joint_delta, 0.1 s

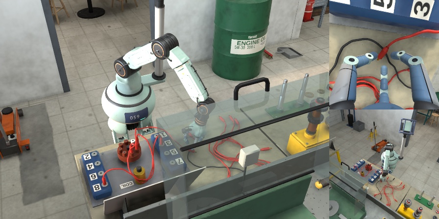R joints -25 42 93 -17 50 -120, 453 177 57, -9 -23 -97, -92 38 -1, 36, tips 0 -26 147, 23 13 147, -22 13 147. Torso joints 282. Base. Camera 1617 -423 1280, -74 29 -60, 38 92 -3

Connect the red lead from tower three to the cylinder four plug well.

R496534481484514524499i500500500m500500500 B500500500
